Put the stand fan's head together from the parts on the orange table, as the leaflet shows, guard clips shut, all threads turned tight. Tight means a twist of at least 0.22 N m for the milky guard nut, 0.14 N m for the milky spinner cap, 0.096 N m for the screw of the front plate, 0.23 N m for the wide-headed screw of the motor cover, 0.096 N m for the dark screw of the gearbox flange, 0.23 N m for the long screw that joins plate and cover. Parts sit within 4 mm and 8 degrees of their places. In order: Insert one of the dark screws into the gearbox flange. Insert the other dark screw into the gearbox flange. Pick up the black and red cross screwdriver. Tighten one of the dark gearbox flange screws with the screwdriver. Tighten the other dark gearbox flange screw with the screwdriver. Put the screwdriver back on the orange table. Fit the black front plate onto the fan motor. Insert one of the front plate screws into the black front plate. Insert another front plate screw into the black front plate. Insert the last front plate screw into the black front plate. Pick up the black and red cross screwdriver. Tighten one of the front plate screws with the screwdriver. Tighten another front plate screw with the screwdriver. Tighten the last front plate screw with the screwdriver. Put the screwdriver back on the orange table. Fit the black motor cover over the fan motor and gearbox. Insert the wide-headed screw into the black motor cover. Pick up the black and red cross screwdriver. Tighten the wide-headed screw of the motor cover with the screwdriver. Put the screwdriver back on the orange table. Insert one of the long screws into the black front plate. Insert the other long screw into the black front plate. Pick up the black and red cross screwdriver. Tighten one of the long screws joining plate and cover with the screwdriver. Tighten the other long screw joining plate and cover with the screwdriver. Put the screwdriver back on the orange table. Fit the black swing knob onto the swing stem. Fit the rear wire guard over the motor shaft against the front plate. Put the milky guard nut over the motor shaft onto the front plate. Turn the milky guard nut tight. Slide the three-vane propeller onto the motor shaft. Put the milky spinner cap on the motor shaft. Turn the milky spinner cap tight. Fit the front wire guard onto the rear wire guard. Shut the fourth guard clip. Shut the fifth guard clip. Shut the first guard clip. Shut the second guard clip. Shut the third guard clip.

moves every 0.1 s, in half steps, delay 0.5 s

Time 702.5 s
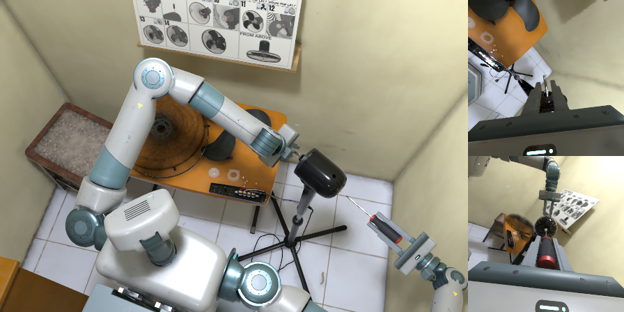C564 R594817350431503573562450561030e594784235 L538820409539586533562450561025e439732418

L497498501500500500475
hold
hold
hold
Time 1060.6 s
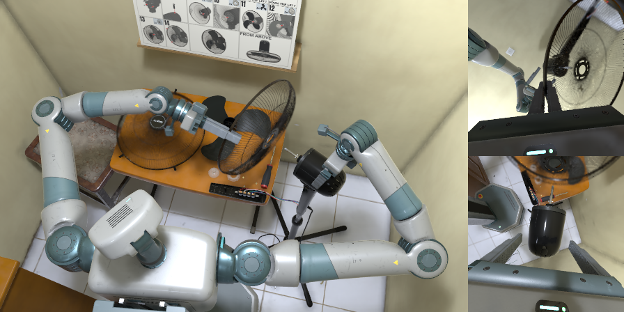C564 R562805384490599511566499575125e608775311 L495790402588530464509564576007e351780421

hold
R497496498 L494496499
R494496499 L491494499
hold
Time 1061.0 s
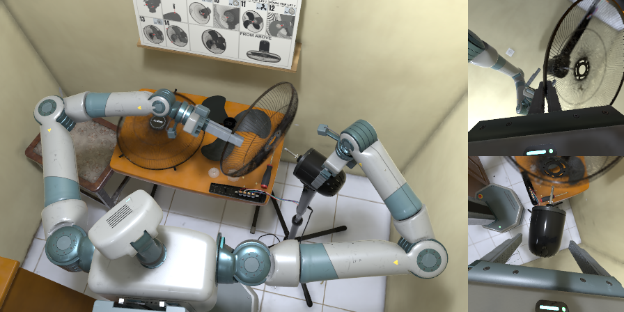C564 R562805384490599511566499575125e608775311 L496791402588530464509564577007e352780421

hold
hold
hold
R496520500
R493544500
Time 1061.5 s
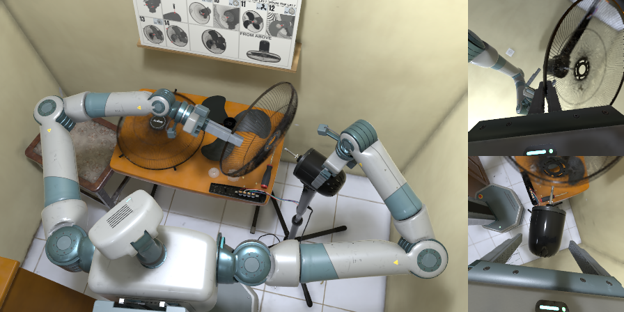C564 R561805384490599511566499575125e608775311 L495791402588530464509564577007e351780421

R492562502
R491568504
R490570505
R490566505
R492548502
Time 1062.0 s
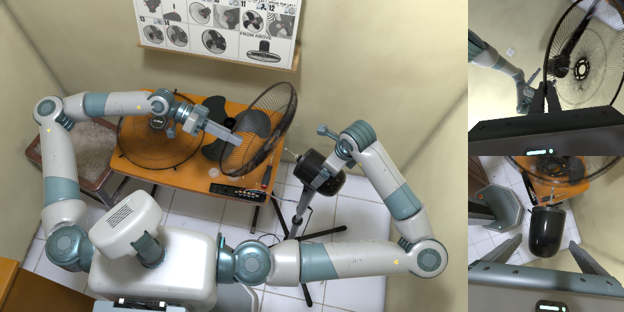C564 R561808385490599511566499575125e608775310 L495790402588530464509564577007e351780421

R496526500503500499500
hold
hold
hold
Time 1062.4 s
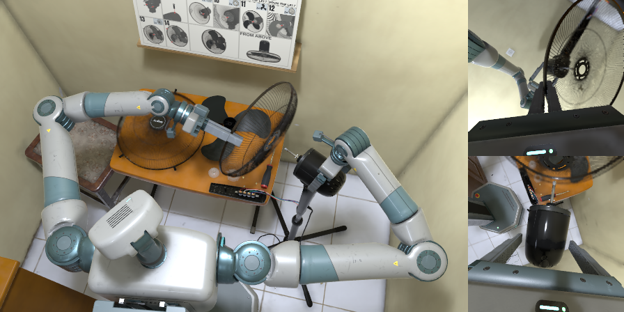C564 R560819386490599510566499575125e608777308 L495790402588530464509564577007e351780421

hold
R497496498500500500460
R497496498500500500460
R497496498500500500460
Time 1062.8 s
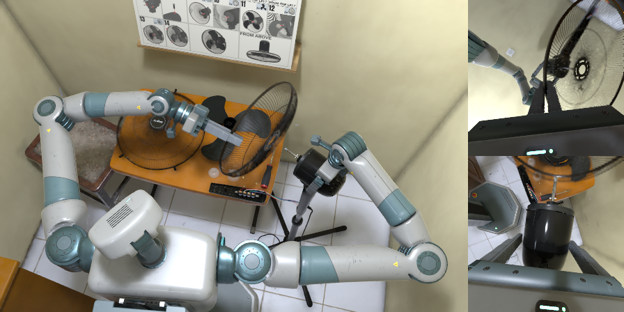C564 R559822386490599512566498575125e608778307 L495790402588530464509564577007e351780421

R497496498500500500490
R497496498500500500490
R497496498500500500490
hold
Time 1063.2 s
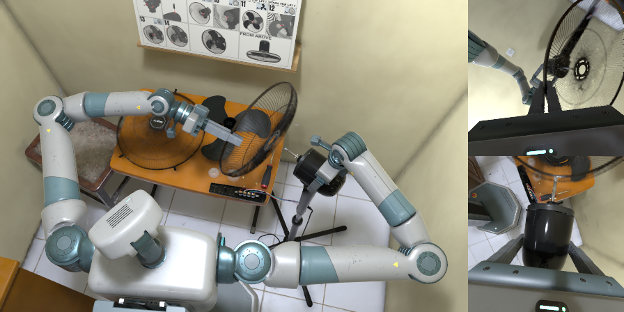C564 R559823386490599511566498575108e608778307 L495790402588530464509564577007e351780421

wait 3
L511502490501500494500
L524506480502500489500
L537506467502500489500
L545502458
L549498452
L553494448
L553492448502500497500
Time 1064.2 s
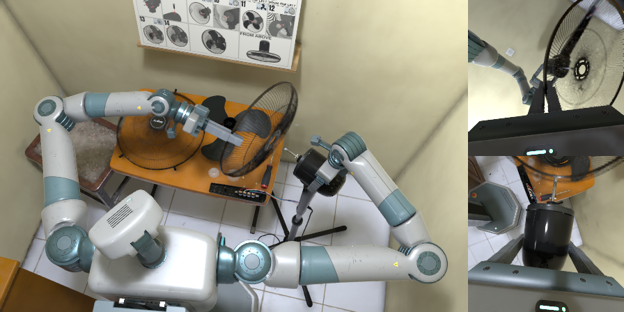C564 R559823386490599511566498575108e608778307 L496791401589529464510564577007e352781421

L553492446
L553492446
L548492450
L535494463
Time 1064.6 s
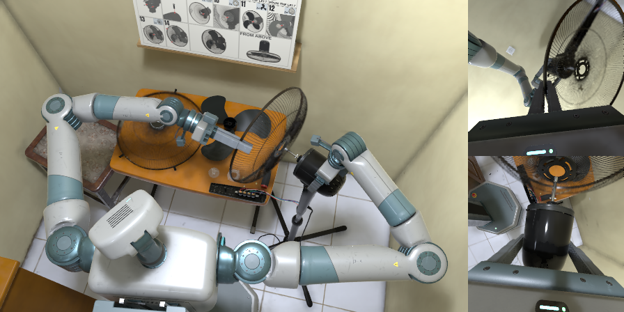C564 R559823386490599511566498575108e608778307 L504792394590527465511563577007e359777423

hold
hold
hold
hold
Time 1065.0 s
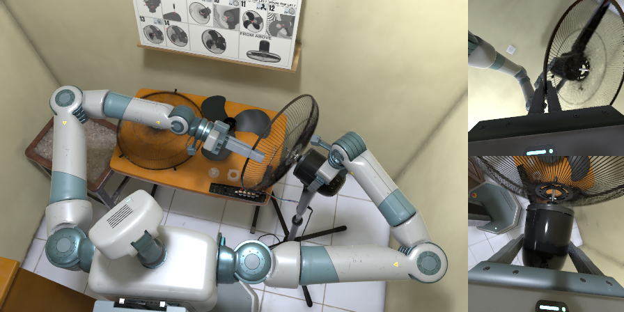C564 R559823386490599511566498575108e608778307 L513791386590526465512563577007e369768424

L503494495
L507492493499502497500
L507492493
hold
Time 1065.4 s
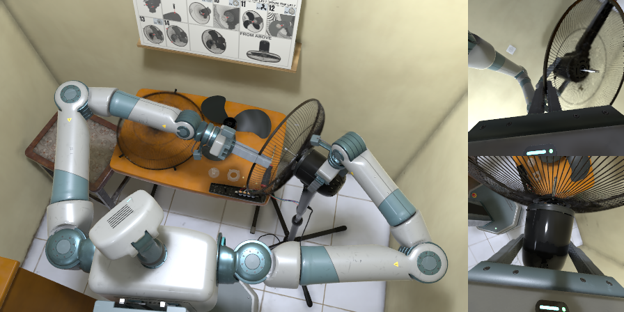C564 R559823386490599511566498575108e608778307 L516791384590527465511563577007e372764424

hold
hold
L500496493
L503496492
L504496490
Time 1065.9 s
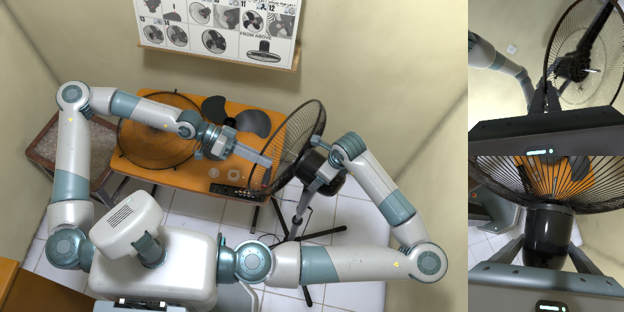C564 R559823386490599511566498575108e608778307 L517790383589526464512564576007e373765424

L504496490
hold
hold
L499496494
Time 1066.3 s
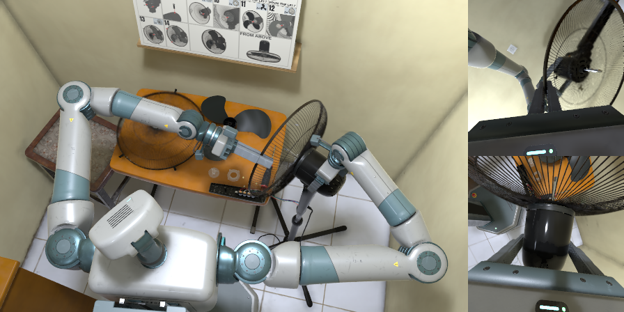C564 R559823386490599511566498575108e608778307 L517790383589526464512564576007e374765424

hold
hold
L499496494502502497528
hold
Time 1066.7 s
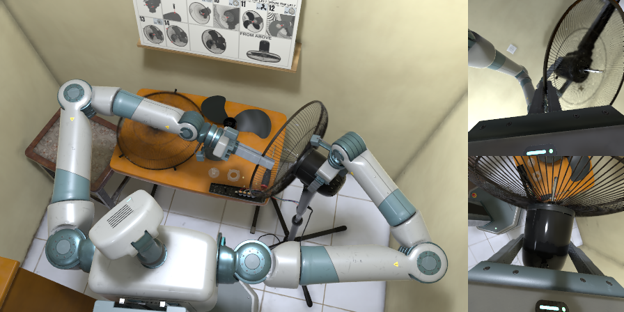C564 R559823386490599511566498575108e608778307 L518790382590526464512564576007e375763424

hold
hold
L477492507
L442482521
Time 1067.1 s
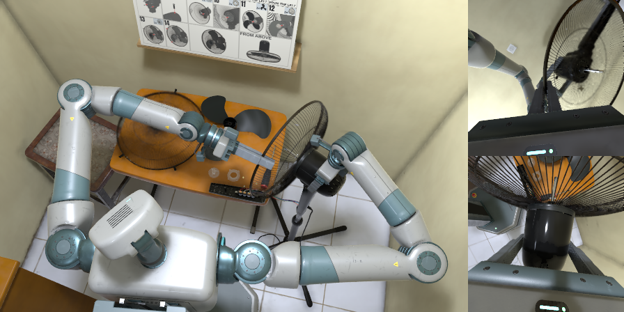C564 R559823386490599511566498575108e608778307 L518790382590526464512564576013e375762424

L425492545501502503503
L433520574500508507500
L465556594497514508504
L502586603492522505500
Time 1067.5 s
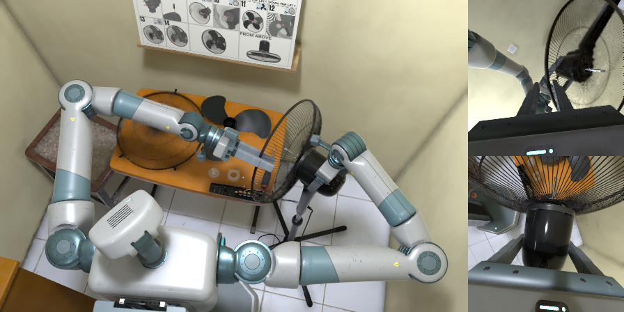C564 R559823386490599512566498575108e608778307 L518790382590525464513563576035e374764424

L534602597487530499500
L557606583483534489503
L571602568479534480500
L577592550476530471500
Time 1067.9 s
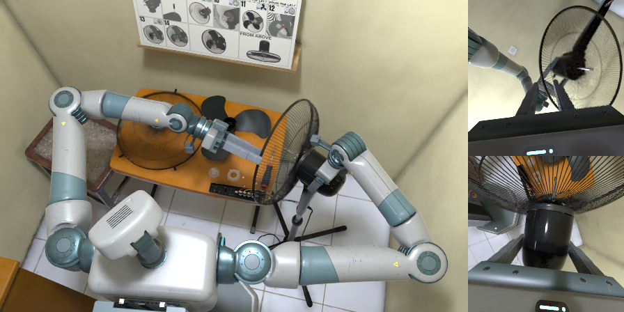C564 R559823386490599512566498575108e608778307 L509792392588528461513564576043e365778424

L589594539473524467500
L605582509476518471500
L615560478480512476500
L622538444486506484500
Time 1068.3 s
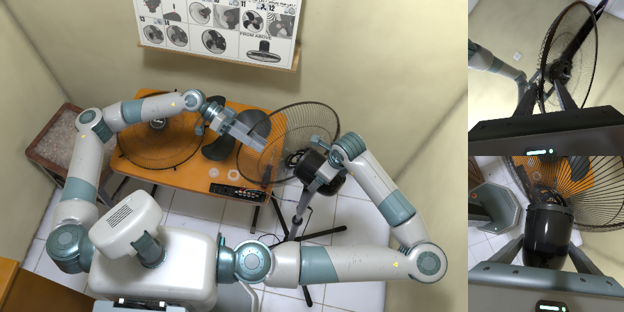C564 R559822386491599512568498573108e608778307 L515806406580521444529569567047e380807422

R497508505501476503490 L630528416
R499506513500476504490 L624518410
R500504519501474506490 L612516419
R511506505499498502490 L512506503499500502510
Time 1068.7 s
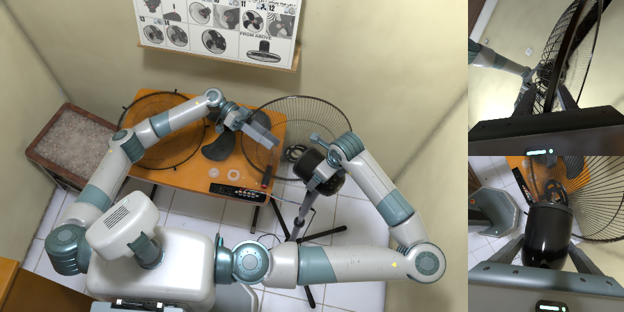C564 R559821385492599512573497568111e608778307 L525817412575500434547570554050e402824414

R501508498499494502490
R490512494499488502490
R498506496500486500490 L487490506499504502490
R502504497501488498490
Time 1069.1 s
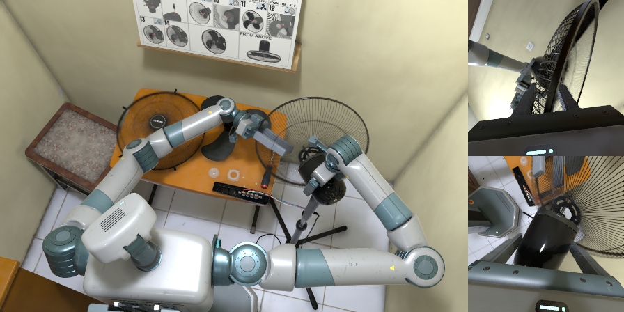C564 R560822384494599512576496564126e607778306 L536819405577495436550568554049e411828409

R503504499501490498490 L502496497
R503504499501490498490
R503504499501492498490
hold
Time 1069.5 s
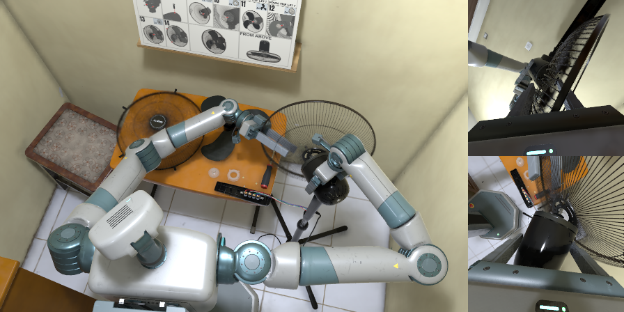C564 R560822384493599511578498563120e608778306 L535820407576494435550568553053e410828410

hold
hold
hold
hold
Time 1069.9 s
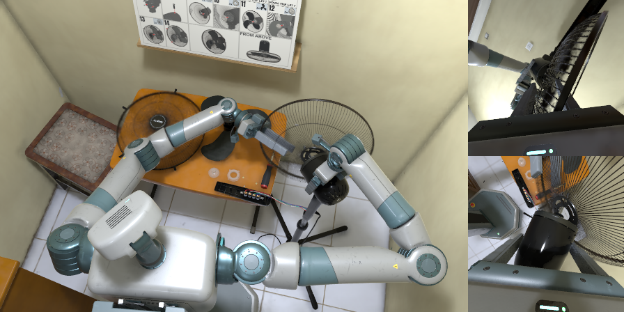C564 R560822384493599511577499564119e608778306 L535819407576495435550569553051e409828410

hold
hold
hold
hold
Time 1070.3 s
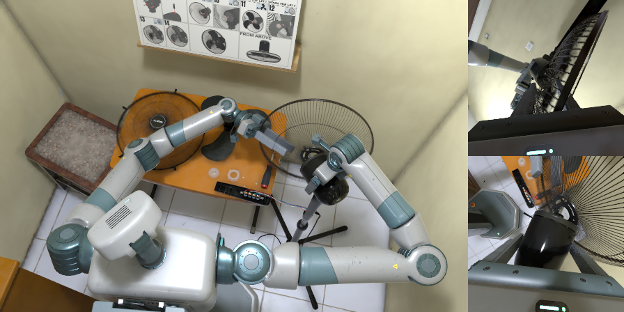C564 R560822384493599511577499564119e608778306 L534819408576495435550569553051e409828410

L504496493500502500460
L503494492500502500460
L505496492502500501460
hold
R502504501501486498500 L505498489
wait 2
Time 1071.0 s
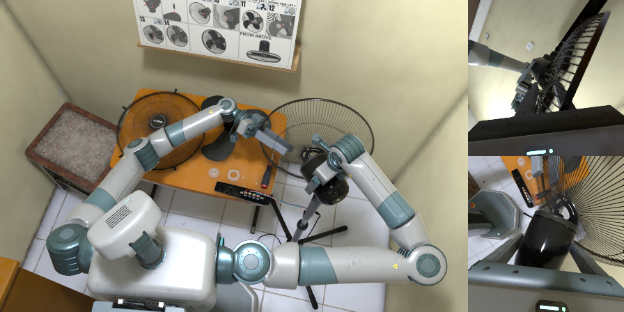C564 R560822384493599511578498562119e608778306 L534819408577495436550568554035e408828410

L497498489
L490496489
L485496490
L479496492
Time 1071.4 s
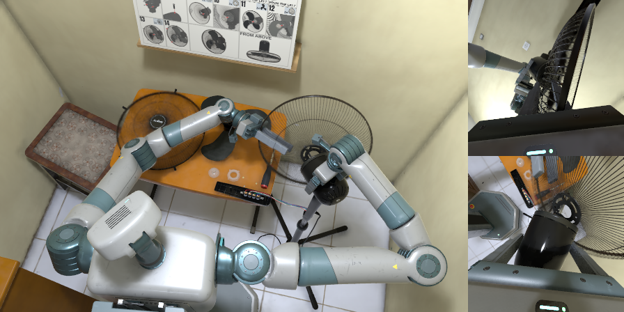C564 R560822383493599511578498562119e608778306 L534819408579496438548566558031e406828411

L479494489
L479492489
L485492486
R506502501505496496490
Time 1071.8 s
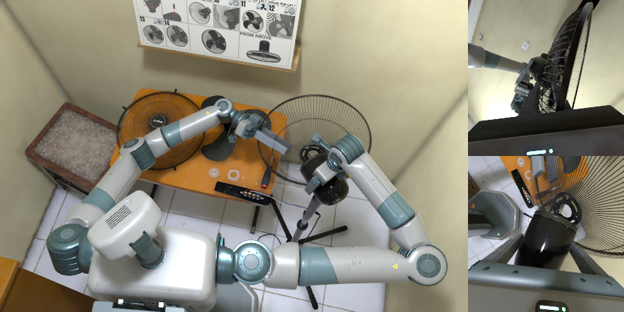C564 R560822384493599511577499564119e608778306 L533819409579496439548566558029e404829411

hold
L496490483490514501500
L498490485
hold
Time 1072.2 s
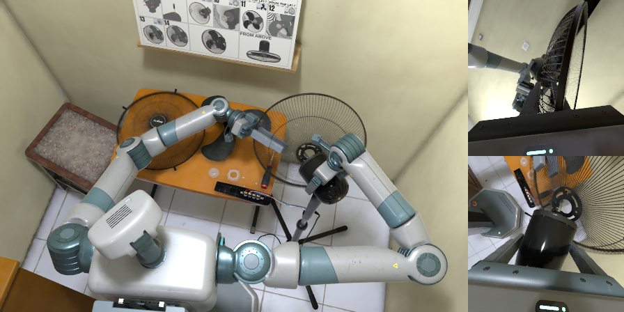C564 R559822383492599510576500565116e608778306 L530819409579497439547566559029e401829412

hold
hold
L491486485491508506500
L483482485494502513500
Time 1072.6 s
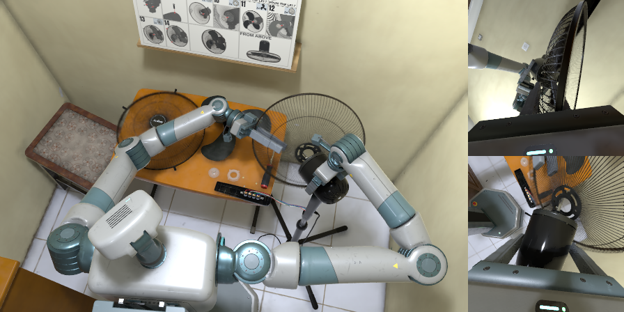C564 R559822383491599510576500565115e608778306 L529819410580497439547566559028e400829412

L475478487496498518500
R505502503505498496490 L475476491496494521500
L474478496498490522500
R508502503505498496490 L475478503500488523500
R507502504505498496490 L475480506500486523500
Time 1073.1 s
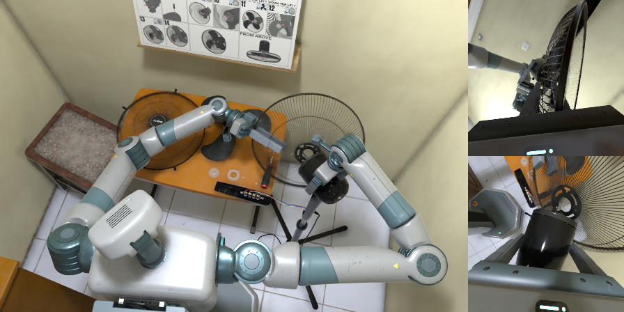C564 R560822383491599510576500566114e608778306 L528818409580500440544567559028e398828413

R506502506503498495490 L473480509501484524500
R504502509503498495490 L473482514505480522500
R500502512503496495500 L470480514508480521500
R497504517503496495500 L469482511508480521500
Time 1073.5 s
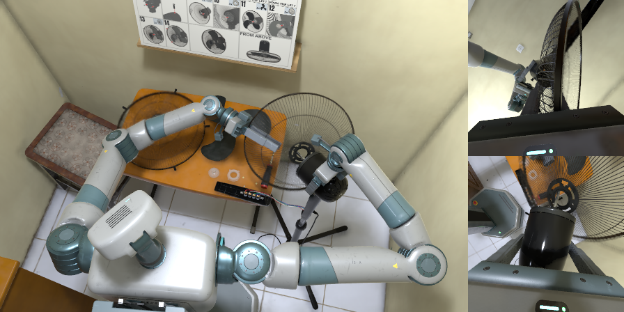C564 R559822383491599510575500566110e608778306 L524816410584511447531571563025e389820417

R493504519501494494500 L468482510506480520500
R492506521501494494500 L468484510506480520500
R491506522501492494500 L469484509508480521500
R487508525502492497500 L469484509507482523500
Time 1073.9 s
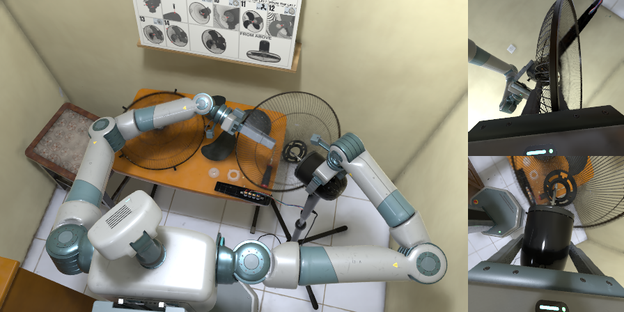C564 R559823384491599509573501568108e608778308 L520814412586523455514574566024e380808422

R482508529502490497500 L469484509507482523500
R479510529502492497500 L466484509507480523500e488350493
R480512528502492497500 L466484509507480523500e493340484
R485514521 L469484509507480523500e503340476
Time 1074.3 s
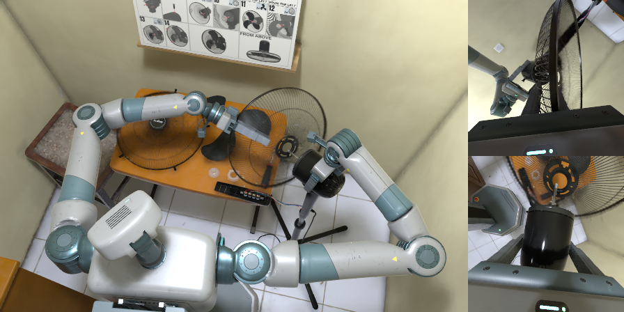C564 R557823386492599507571501571108e608777312 L516811413587538467495571570024e373791425

R489518517503496499500 L470484507508480524500e510348469
L471484505508480524500e517354461
L470484507508480524500e521358454
L468484506507480523500e527364449
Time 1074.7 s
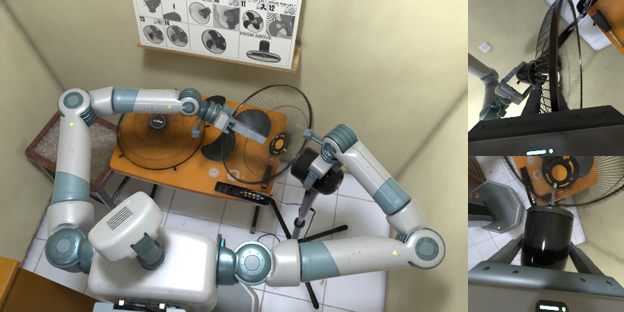C564 R555822388493600506568501574108e607776318 L511809414584549477480568571024e370768424

L470486507507480523500e529376445
L477488507507486516500e525410457
Le517448473
Le507480488
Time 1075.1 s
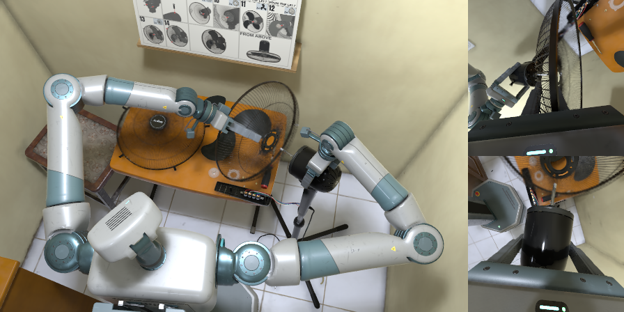C564 R554822389493600505566501575108e607776320 L507807415579561488463561570024e372744418

L496498502500498500500e502494497
Le503498499
hold
R495520511
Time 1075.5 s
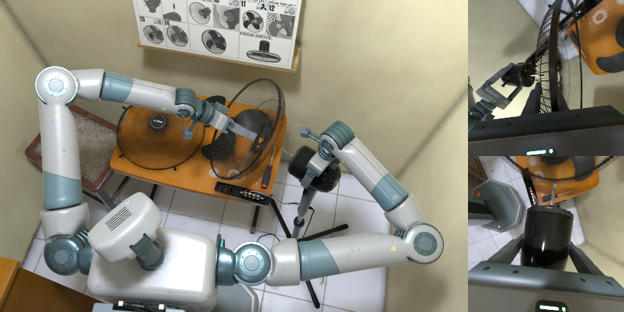C564 R554822389493600505566501575108e607776320 L503806416572569497451554568024e375728411

L499498502503500499500
hold
hold
hold
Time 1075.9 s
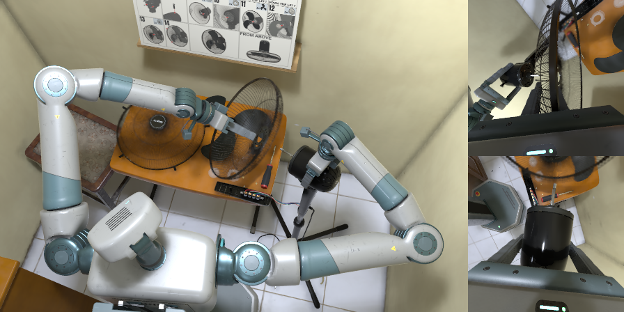C564 R554822389493600505566501575108e607776320 L503806416572569497450555568024e375727411

hold
hold
L498498503
L497500505
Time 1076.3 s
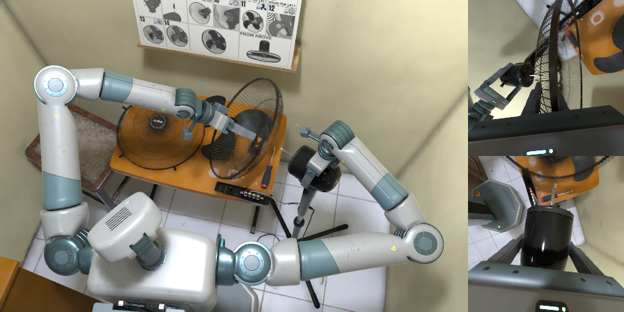C564 R554822389493600505566501575108e607775320 L503806416572569498450554568024e376727411

hold
hold
L498498503
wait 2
R500522507506500501500 L499498502500500500500
R505524503508500505500
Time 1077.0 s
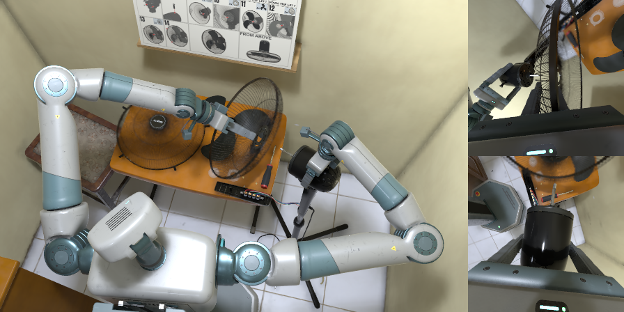C564 R554822390493600505566501575108e607775320 L502806417572569498450554568024e375727411

R507528500510500506500 L499498502
R510528499512502507500
R508528498512502507500
R509528501512502507500
R506528501512502507500
R505526503511502509500
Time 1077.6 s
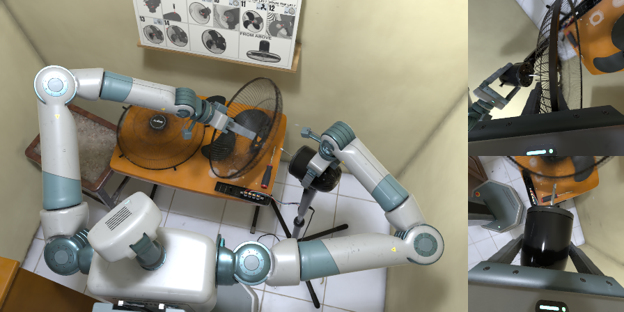C564 R555822389491599507566501575108e607776316 L502806417572569498450554568024e376727411

R504526505511502509500
R504526505509500508500
R504526505510500506500
R505526503510502506500
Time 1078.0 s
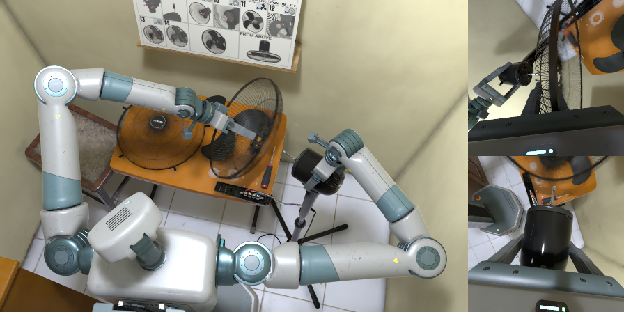C564 R557823387486598511566501575108e608778308 L503806417572569498450554568024e375728411

R508528503510502506500
R509528501510502506500
R510528499
hold
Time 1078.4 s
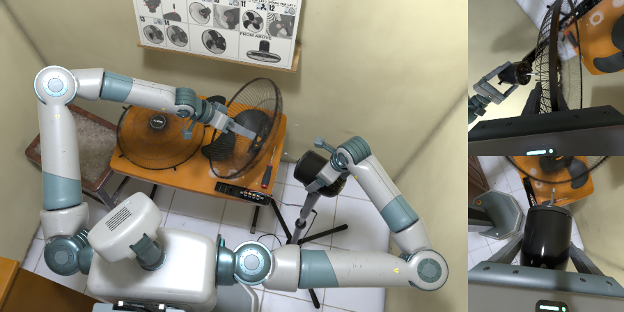C564 R558824386481597516566501575108e608779302 L502806417572569498450554568024e375728411

hold
hold
R510520499
R510512499
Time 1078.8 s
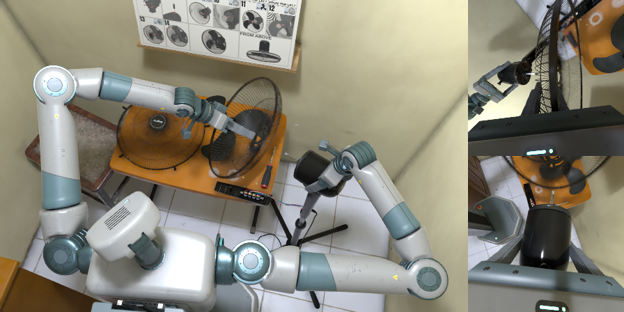C564 R557824387475595521565501576108e607780296 L502806417572569498450554568024e375727411

R508508498
R508502498500502496520
hold
hold
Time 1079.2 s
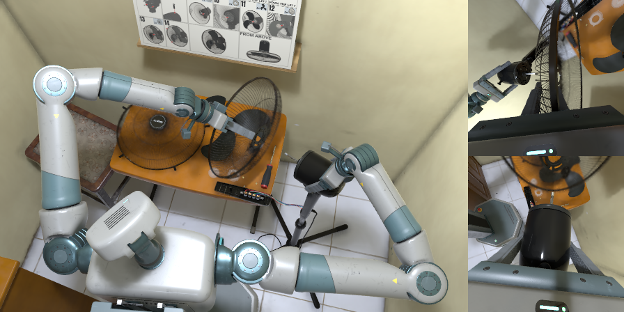C564 R557824387474594522565501576108e607780295 L502806417572569498450554568024e376727411

hold
hold
R496496500
hold
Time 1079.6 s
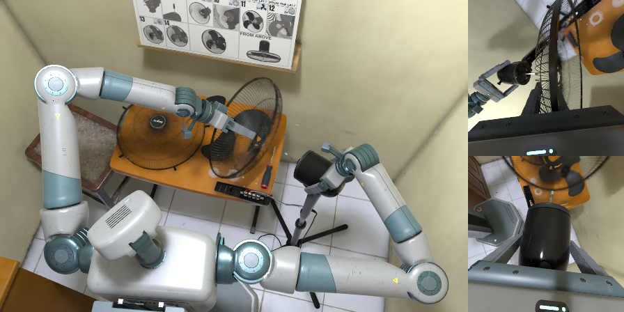C564 R559825387475594522566500575128e607780295 L503806417572570497450554568024e376727411

hold
hold
hold
hold
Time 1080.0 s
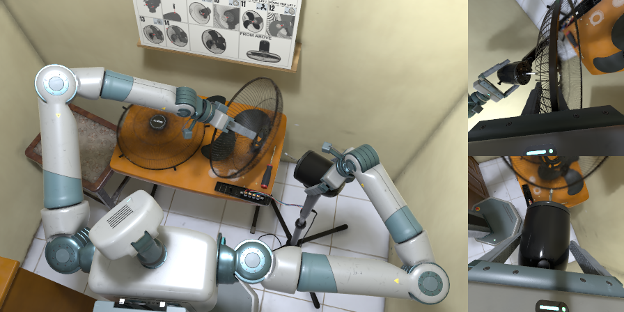C564 R558824387476594522566499575128e607780295 L502806417572569498450554568024e375727411

hold
hold
R497498498
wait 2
R487464501498500496500
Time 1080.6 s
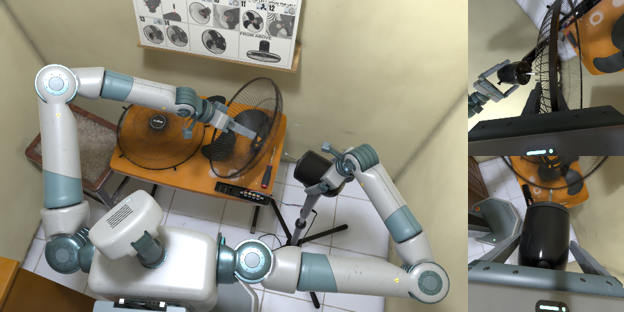C564 R558824387476594522566499575128e607780295 L503806417572570498450554568024e375727411

R474434507495500492500
R454422525495500490500
R436432542493498489500
R419460558495498490500
R412486570495498490500e484468650
R410506573496498491500e477468643
R415518567495500492500e472472631
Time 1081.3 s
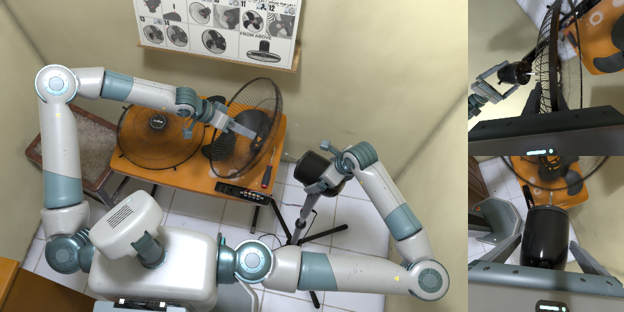C564 R557819388478595521566499575128e608778302 L503806417572570498450554568024e375727411

R435526551499500494500e478490595
R456534534499500497462e485500561 Le501506506
R473540516
R485542509500500500460
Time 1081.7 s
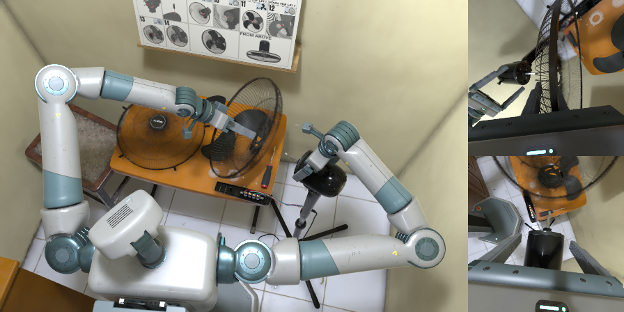C564 R545813397483597517565498576128e606773325 L503806417572570498450554568024e375727411

R489544507500500500460
R491546506500500500460
R492548505501500498480
R493546503
